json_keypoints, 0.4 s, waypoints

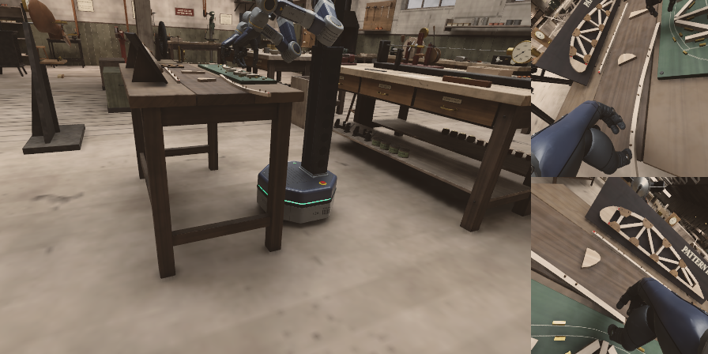R 469 -22 947, -1 0 -100, 99 -11 -1, 17, tips 15 25 124, 15 69 125, 6 44 74, -10 40 66, -21 39 59. L 521 386 967, -12 13 -98, -65 74 18, 32, tips 15 -23 124, 23 -70 125, 6 -70 125, -10 -40 66, -22 -39 59. Base. Camera 1023 1653 1067, -39 -83 -40, -91 41 5
{"right": {"points": [470.4, -21.2, 1066.6, 451.0, -19.6, 946.8, 487.5, -23.7, 946.5], "thumb": [14.7, 24.8, 123.9], "index": [15.4, 69.2, 125.2], "middle": [6.3, 43.9, 73.9], "ring": [-10.0, 39.9, 65.9], "little": [-21.5, 38.7, 59.2]}, "left": {"points": [536.0, 370.1, 1084.7, 504.4, 405.3, 971.3, 538.3, 366.5, 962.0], "thumb": [15.0, -22.8, 124.3], "index": [23.4, -70.2, 125.2], "middle": [6.2, -70.4, 125.0], "ring": [-9.8, -40.1, 65.7], "little": [-21.5, -39.2, 59.5]}, "base": [0.0, 0.0, 0.000]}

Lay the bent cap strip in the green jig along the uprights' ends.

{"right": {"points": [511.0, 74.7, 1066.5, 492.9, 76.5, 946.5, 529.2, 73.4, 946.5], "thumb": [14.6, 24.6, 124.0], "index": [15.2, 68.8, 125.2], "middle": [6.2, 43.4, 74.6], "ring": [-10.1, 40.1, 65.5], "little": [-20.9, 38.8, 59.0]}, "left": {"points": [532.5, 410.7, 1080.1, 495.7, 421.1, 963.3, 546.3, 406.5, 958.1], "thumb": [15.1, -22.9, 124.3], "index": [23.5, -70.9, 124.9], "middle": [7.0, -70.6, 125.6], "ring": [-9.8, -40.0, 65.9], "little": [-21.1, -39.1, 59.5]}, "base": [-0.1, 0.0, 0.000]}
